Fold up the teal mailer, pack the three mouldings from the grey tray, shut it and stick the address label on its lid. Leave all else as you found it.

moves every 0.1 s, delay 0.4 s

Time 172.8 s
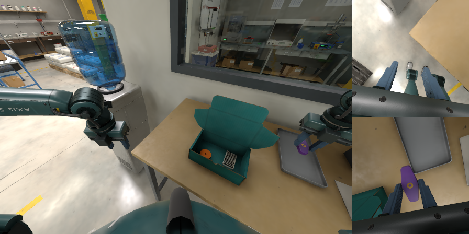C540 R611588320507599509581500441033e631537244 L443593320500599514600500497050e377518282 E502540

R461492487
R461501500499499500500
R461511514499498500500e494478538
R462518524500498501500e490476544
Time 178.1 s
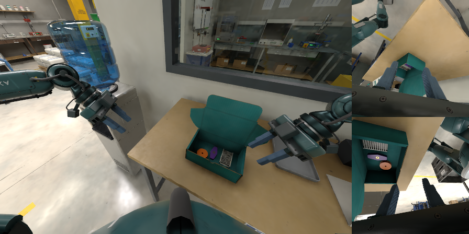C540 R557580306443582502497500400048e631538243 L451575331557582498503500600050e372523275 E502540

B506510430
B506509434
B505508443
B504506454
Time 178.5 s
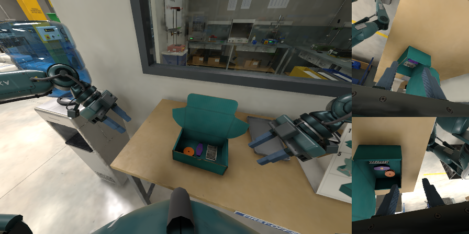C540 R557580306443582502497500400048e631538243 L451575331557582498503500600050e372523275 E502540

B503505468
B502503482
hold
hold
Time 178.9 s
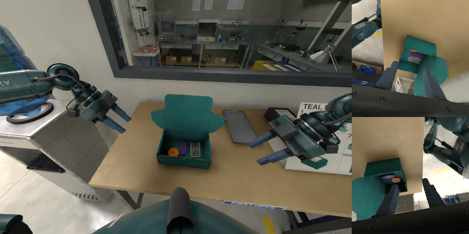C540 R557580306442582502497500400048e631538243 L451575331557582498503500600050e372523275 E502540

hold
hold
hold
R497494521500500502505 L501488520500500495500
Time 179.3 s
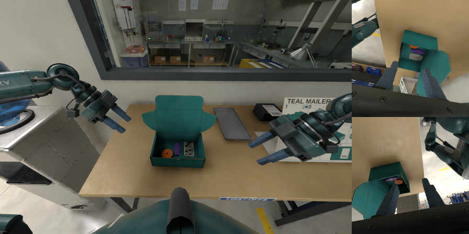C540 R557580306443582502497500400048e631538243 L451575331557582498503500600050e372523275 E502540

R494488541500500504508 L503476540500501489500
R493486550500500505500 L507477548499501488500
R493486550501501505503 L511483546500500489500
R493485548501501505500 L521496541501500493500e526501533
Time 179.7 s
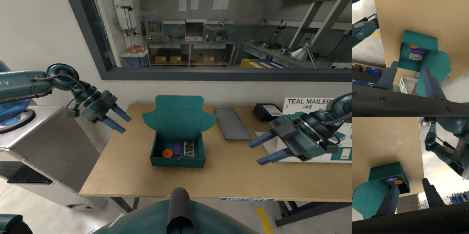C540 R556580307442582502497500400048e631538243 L451575332558582498503500600050e372523275 E502540

R493485548501500504503 L527509534e529501533
R493485550501500504500 L520511521500500500500
R493486549500501505503e479492538
R493488547501501505500e477492536 L500500500
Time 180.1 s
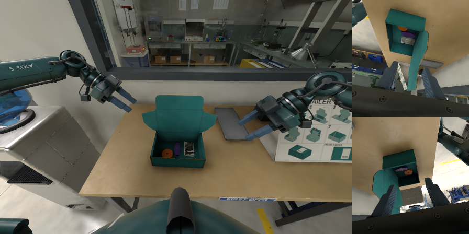C540 R553573328436577502497500400059e627533260 L455566352570571498503500600050e379523286 E502540

R493490548501501504500e473496538
R493499550
R494505546
R496505528501500500500
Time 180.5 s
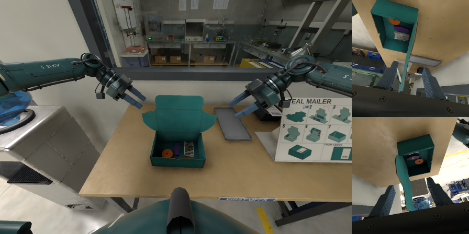C540 R550567349431573502497499400065e619530277 L461569359571571497504500600050e387524295 E502540

hold
hold
R501500499
R498502500 L501502500500500500497
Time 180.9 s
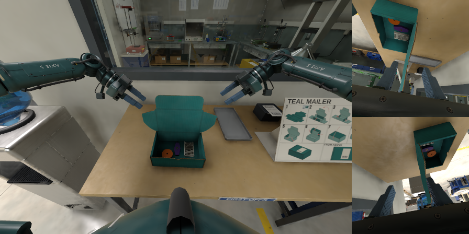C540 R547567369429570502497499400065e606530293 L461569359571571497504500600050e387523295 E502540

R486512501 L509509500
R477521501 L517517500
R482517501 L521521500
L521522500500500500496
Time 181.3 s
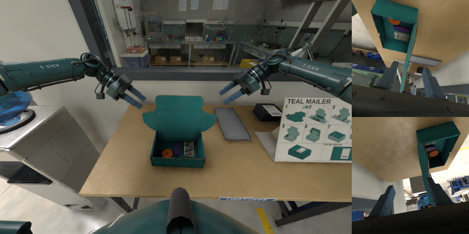C540 R546567369429571502497500400065e604530295 L462569359571571497504500600050e387524295 E502540

L521520499
L521521499500499500497
L521521499
L519520499
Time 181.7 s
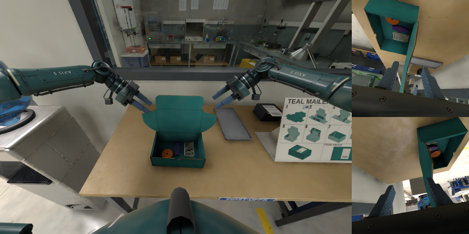C540 R539573370429571502497500400065e602533296 L469576359571571497504500600043e389526297 E502540

L512512500
hold
hold
L499500499500500500460
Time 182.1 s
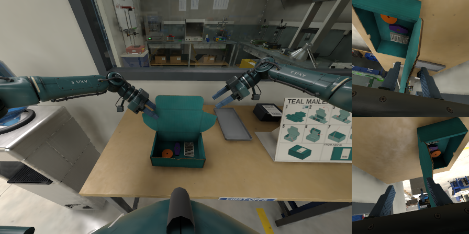C540 R539573370429571502497500400065e602533297 L478585359571570498503500600040e393529301 E502540

hold
L500500500
hold
hold
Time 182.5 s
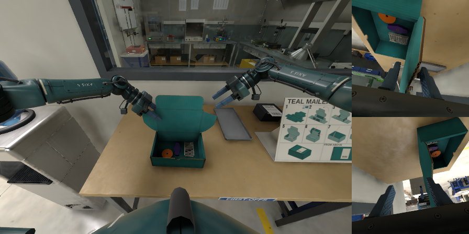C540 R540573370429571502497500400065e602533297 L480587359571570498503500600040e395531303 E502540

hold
hold
hold
hold
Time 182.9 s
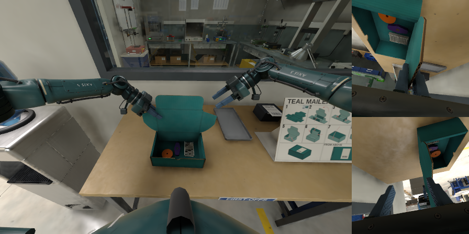C540 R540573370429571502497500400065e602533297 L480587359571570498503500600005e395530303 E502540

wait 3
R499519500
R499536500
R498540498
R498533494e503511499
R498519486
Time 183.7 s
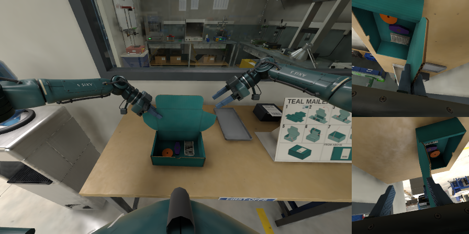C540 R539574370429570503497500400065e602533297 L480587359571570498503500600002e395531303 E502540

R498506480
R495502478
R490501479
R484501481
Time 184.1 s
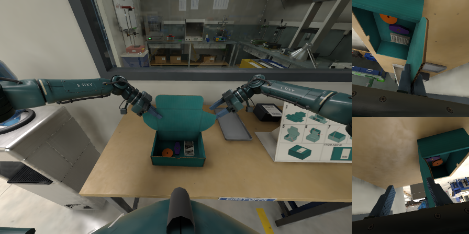C540 R539590368429570502497500400065e603539296 L480587359571570498503500600002e395531303 E502540

R480500485
R478500490
R476500494
R476500500
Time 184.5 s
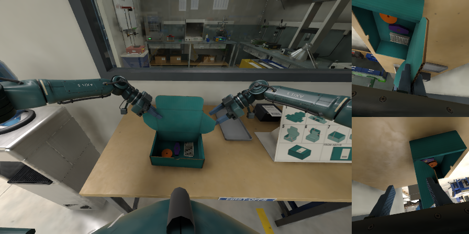C540 R536590359429570503496500400065e608539291 L480587358571570497505500600002e395531303 E502540

R478500505
R483500506
R488500504500500500489e491496507 Le500500500
R491500502
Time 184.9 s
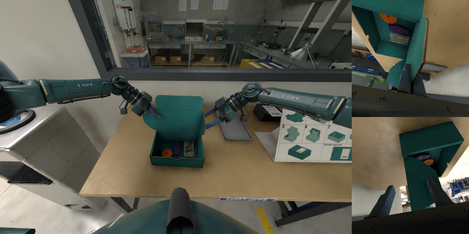C540 R526590355429571502497500400065e608538292 L479587359571570497504500600002e395531303 E502540

R493499502500501500476
R495499502
R495500501500500500480
R496500501
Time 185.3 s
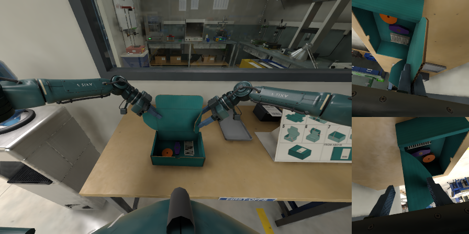C540 R519590356429571502497500400061e604537296 L479587359571570498503500600002e395530303 E502540

R497500501500500500481
R498500501
R498500500
hold
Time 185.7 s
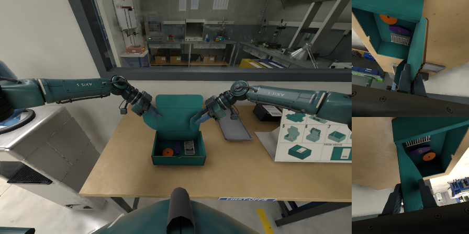C540 R517590357429571502497500400029e602537297 L480587359571570499502500600002e395530303 E502540

R499500500500501500493
R499500500500501500493
hold
hold
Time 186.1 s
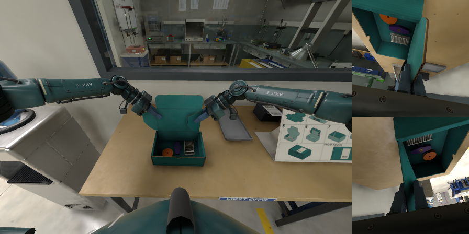C540 R516590357429571502497500400014e601537298 L480587359571570498503500600002e395530303 E502540

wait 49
L500500500500500500521
hold
hold
hold
hold
hold
hold
